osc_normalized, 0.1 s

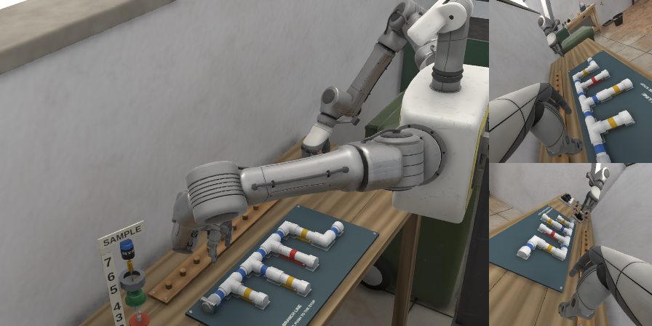R 465 -305 142, 0 0 -100, 31 95 0, 36, tips 13 15 134, 17 87 136, 6 47 80, -11 43 71. L 538 217 172, 0 0 -100, -4 100 0, 35, tips 13 -15 134, 16 -86 136, 7 -47 80, -11 -43 71. Base. Camera -135 1336 1245, 40 -75 -52, -89 -45 -4

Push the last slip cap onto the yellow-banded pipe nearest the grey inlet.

done
